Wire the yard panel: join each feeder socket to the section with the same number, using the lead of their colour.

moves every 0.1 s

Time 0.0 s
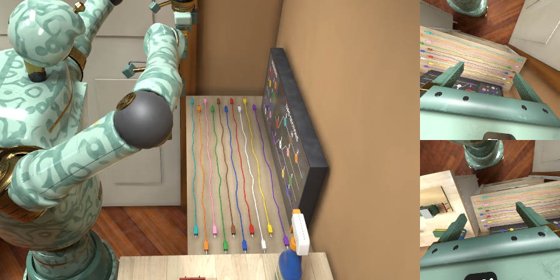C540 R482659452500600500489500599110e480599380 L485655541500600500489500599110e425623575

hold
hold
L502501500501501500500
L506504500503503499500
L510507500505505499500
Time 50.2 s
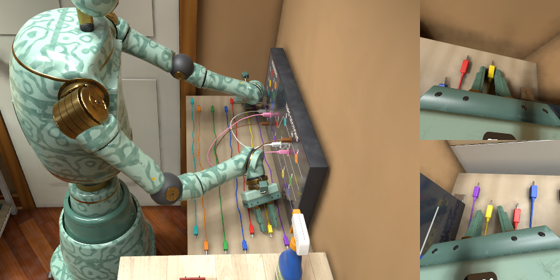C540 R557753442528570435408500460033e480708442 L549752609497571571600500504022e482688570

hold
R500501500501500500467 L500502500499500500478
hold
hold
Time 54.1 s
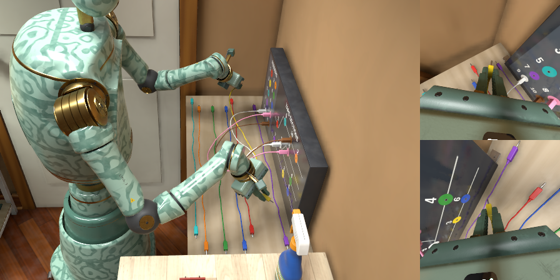C540 R554738463555583511447545428011e466712421 L539721593550571550571500430011e450714585

R502497528522484487500 L499475476500529500500
R502498527522485485500 L501476475500528500500
R503498527521485484500 L504477475500528500500
R503499527520485482500e485503492 L508478475500528500500
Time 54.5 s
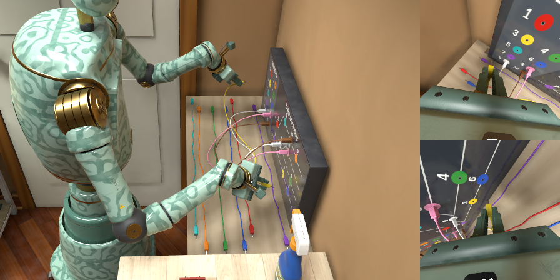C540 R555737475564561547475574437011e459713413 L539711582565571527538500407011e448713593

R502500526517487482500 L516482478499527500500
R500500527515489482500 L524486483499526500500
R504502523510493487500 L528491490499519500500
R510504517 L530496495500510500500
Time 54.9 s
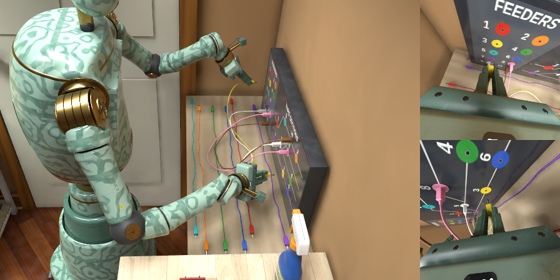C540 R557737485567537565500587450011e458713412 L549707576570571505508500400011e453706600

R513503510 L526499499
R512501504 L520499501
R508499501 L512499500
hold
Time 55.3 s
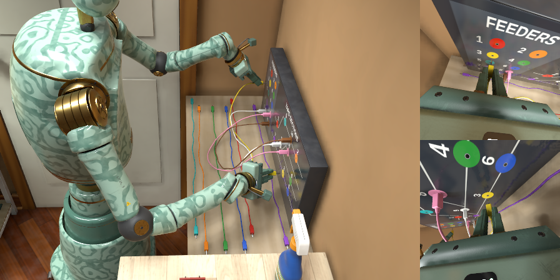C540 R561738487567537565501587450011e462712415 L556706576570571505506500400011e459703599

hold
hold
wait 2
R500501500
hold
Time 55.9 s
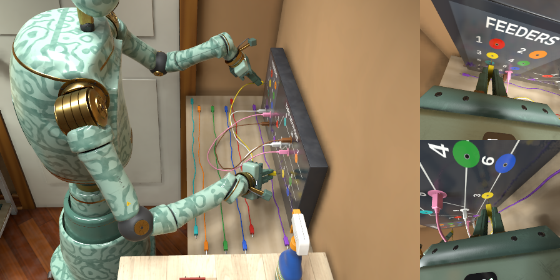C540 R561738487567537565500587450011e463712415 L556706576570571505507500400011e459703598

hold
hold
R501499500 L502500501
R502499500 L504501501
R503499500 L505501501499501500500
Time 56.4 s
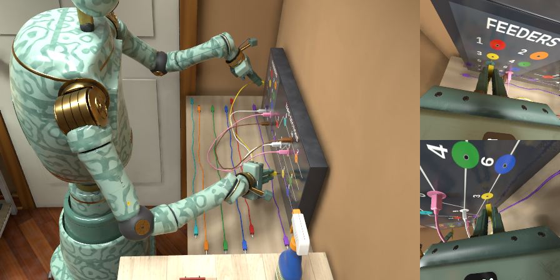C540 R561738487567537564500587450011e463712415 L557707576570571505507500400011e460702598

R504499500 L505499500
R504499501 L505499500500500500500
R505500501 L506499500
R506500500 L507500500
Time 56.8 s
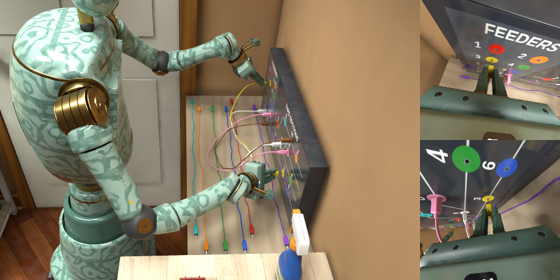C540 R563738487567537565500587450011e465711415 L560707576570571504506500400011e461701598

R507499500 L507500501
R505499500 L505500500
hold
hold
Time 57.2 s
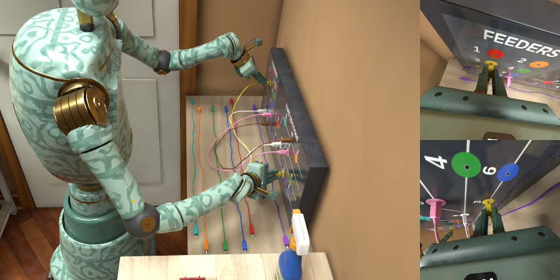C540 R565738487567537565500586450011e467710416 L561707576570571504506500400011e463700598

hold
R505500501500501499500 L505501501500500498500
R509500503500502498500 L510502501500500497500
R512500504500503498500 L512503501500500497500e502501496
R514501504 L514504501500500497500
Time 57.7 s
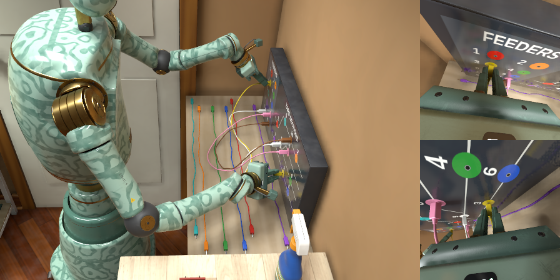C540 R566738487568537563500586449011e467711417 L563707576572570504506500400011e463700597

R513501504501502499500
R511501504 L510503500500500498500
R508500503501501500500 L507502500500500499500
R505500502501500500500e500501503 L504501500500500500500
